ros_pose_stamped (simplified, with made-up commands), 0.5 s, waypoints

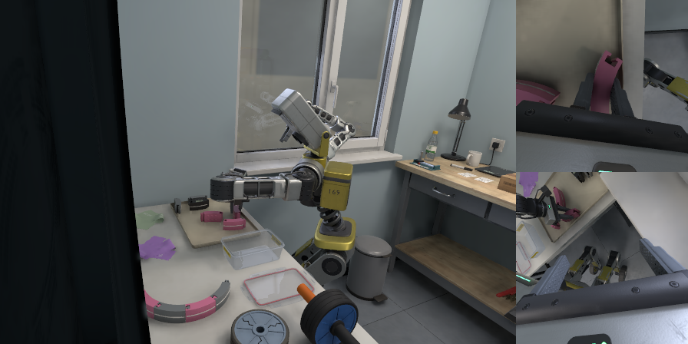R 240 -267 329, 38 40 -83, 37 -89 -26, 110. L 371 52 36, 16 -30 -94, -89 -46 0, 26. Base. Camera -124 1368 705, 27 -91 -32, -95 -31 6
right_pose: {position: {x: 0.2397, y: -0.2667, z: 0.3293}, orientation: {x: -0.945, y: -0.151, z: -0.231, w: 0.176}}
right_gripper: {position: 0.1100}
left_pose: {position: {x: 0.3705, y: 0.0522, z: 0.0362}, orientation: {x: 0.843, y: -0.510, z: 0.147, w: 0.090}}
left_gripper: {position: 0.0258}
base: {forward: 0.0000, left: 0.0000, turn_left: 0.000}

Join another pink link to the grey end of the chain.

right_pose: {position: {x: 0.2397, y: -0.2666, z: 0.3295}, orientation: {x: -0.945, y: -0.150, z: -0.232, w: 0.175}}
left_pose: {position: {x: 0.3854, y: 0.0808, z: 0.0986}, orientation: {x: 0.875, y: -0.452, z: 0.152, w: 0.082}}
left_gripper: {position: 0.0002}
base: {forward: -0.0002, left: 0.0000, turn_left: 0.000}
